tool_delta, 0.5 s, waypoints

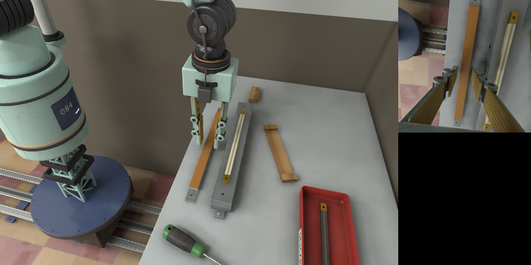R 25 556 574, 0 100 0, 96 0 -27, 38. Camera 600, 0 68 73, 100 1 0

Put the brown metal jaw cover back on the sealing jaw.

R500500518500500500500
